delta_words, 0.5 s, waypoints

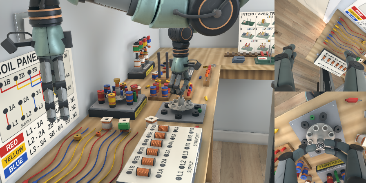R 147 404 1131, 0 100 -1, -58 -1 -81, 18, tips 0 -18 129, 12 17 131, -12 18 131. L -170 207 579, 0 100 0, -24 0 97, 126, tips 0 75 145, 12 -74 147, -12 -74 147. Base. Camera 1288, -2 32 95, 100 5 0

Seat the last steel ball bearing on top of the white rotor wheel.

R right 0 close 18t500522486i500479489m500477489 L right 0 B500500500
